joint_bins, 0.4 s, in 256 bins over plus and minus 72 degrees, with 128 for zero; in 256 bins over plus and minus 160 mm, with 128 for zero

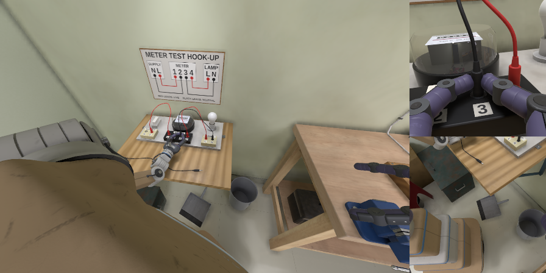R joints 119 46 -103 113 -38 36 -171, 355 -92 399, -6 73 -68, 98 -7 -16, 126, tips 0 -74 146, 0 74 147. L joints -9 27 -12 64 38 18 133, 418 559 61, 92 40 -3, 40 -92 -2, 5, tips 0 11 145, 0 -11 146. Torso joints 596. Base. Camera 75 53 647, 52 47 -71, 67 -75 0

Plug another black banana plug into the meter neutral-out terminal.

128 128 128 129 128 128 128 255 128 128 128 128 128 128 126 129 128 133 128 125 127 0 128 128 128 128 128 128 128 128 128 128
